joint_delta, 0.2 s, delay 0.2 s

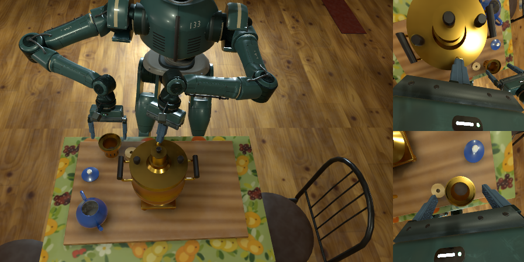R joints 66 64 -81 131 -123 79 65, 391 -225 123, 31 2 -95, 7 -100 0, 106. L joints 89 15 -77 92 -104 90 52, 495 -24 272, 28 -16 -95, -40 -91 3, 0. Torso joints 376. Base. Camera 1142 31 1152, -61 5 -79, -3 100 9

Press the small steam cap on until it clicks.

R501500501500502502500500 L503496499492509508496500 T499 B500500500
